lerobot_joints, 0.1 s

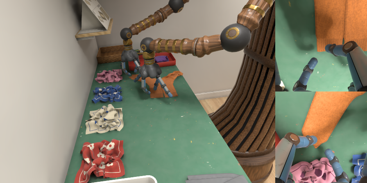R joints 25 47 -71 53 45 -78 -7, 771 -210 54, -2 -1 -100, 85 53 -2, 35, tips 0 -27 179, 146 0 158, 0 27 179, -145 0 158. L joints 28 37 -77 74 37 -85 81, 665 76 54, -2 -1 -100, -78 -63 2, 35, tips 0 28 179, 146 0 157, 0 -27 178, -143 0 160. Torso joints 560. Base. Camera 762 1029 644, -1 -85 -52, -99 7 -10
{"right_j1.pos": 25.4, "right_j2.pos": 47.1, "right_j3.pos": -71.4, "right_j4.pos": 52.7, "right_j5.pos": 45.4, "right_j6.pos": -77.7, "right_j7.pos": -6.9, "right_grip.pos": 18, "right_thumb_x.pos": 0.0, "right_thumb_y.pos": -27.5, "right_thumb_z.pos": 179.0, "right_index_x.pos": 145.7, "right_index_y.pos": -0.1, "right_index_z.pos": 157.7, "right_middle_x.pos": 0.2, "right_middle_y.pos": 27.1, "right_middle_z.pos": 178.9, "right_ring_x.pos": -145.1, "right_ring_y.pos": 0.0, "right_ring_z.pos": 158.4, "left_j1.pos": 28.0, "left_j2.pos": 37.2, "left_j3.pos": -76.8, "left_j4.pos": 74.3, "left_j5.pos": 37.2, "left_j6.pos": -85.3, "left_j7.pos": 81.2, "left_grip.pos": 18, "left_thumb_x.pos": 0.0, "left_thumb_y.pos": 27.5, "left_thumb_z.pos": 179.0, "left_index_x.pos": 146.2, "left_index_y.pos": 0.0, "left_index_z.pos": 157.4, "left_middle_x.pos": -0.3, "left_middle_y.pos": -27.4, "left_middle_z.pos": 178.4, "left_ring_x.pos": -142.9, "left_ring_y.pos": 0.2, "left_ring_z.pos": 160.4, "t1.pos": 559.6, "forward.pos": 0.0, "left.pos": 0.0, "turn_left.pos": 0.0}

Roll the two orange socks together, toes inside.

{"right_j1.pos": 25.2, "right_j2.pos": 47.0, "right_j3.pos": -71.4, "right_j4.pos": 52.3, "right_j5.pos": 45.4, "right_j6.pos": -77.4, "right_j7.pos": -7.0, "right_grip.pos": 18, "right_thumb_x.pos": 0.0, "right_thumb_y.pos": -27.7, "right_thumb_z.pos": 178.7, "right_index_x.pos": 146.0, "right_index_y.pos": -0.1, "right_index_z.pos": 157.4, "right_middle_x.pos": 0.2, "right_middle_y.pos": 27.4, "right_middle_z.pos": 179.0, "right_ring_x.pos": -146.3, "right_ring_y.pos": 0.0, "right_ring_z.pos": 157.6, "left_j1.pos": 27.8, "left_j2.pos": 37.1, "left_j3.pos": -76.7, "left_j4.pos": 73.9, "left_j5.pos": 37.1, "left_j6.pos": -85.0, "left_j7.pos": 81.1, "left_grip.pos": 18, "left_thumb_x.pos": 0.0, "left_thumb_y.pos": 27.8, "left_thumb_z.pos": 178.3, "left_index_x.pos": 146.4, "left_index_y.pos": 0.0, "left_index_z.pos": 157.6, "left_middle_x.pos": -0.3, "left_middle_y.pos": -27.3, "left_middle_z.pos": 178.5, "left_ring_x.pos": -146.4, "left_ring_y.pos": 0.2, "left_ring_z.pos": 156.9, "t1.pos": 559.5, "forward.pos": 0.0, "left.pos": 0.1, "turn_left.pos": 0.0}
